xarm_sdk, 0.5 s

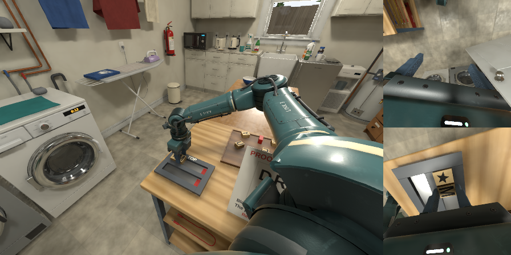R 469 -304 41, 0 0 -100, 36 -93 0, 39. L 430 263 388, 0 0 -100, 0 100 0, 110. Base. Head -40 36. Camera 97 -56 528, 62 -52 -59, -64 -77 0
right.set_servo_cartesian([468.5, -304.3, 40.8, 179.8, 0.3, 21.0])
right.set_gripper_position(299)
left.set_servo_cartesian([429.9, 262.8, 388.0, -180.0, 0.0, 180.0])
left.set_gripper_position(850)
base.move(0.0, 0.0, 0.0)
head.move(-39.9, 36.0)

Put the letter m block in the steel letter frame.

right.set_servo_cartesian([471.8, -302.8, 34.0, 179.8, 0.2, 21.0])
right.set_gripper_position(222)
base.move(0.0, 0.2, 0.0)
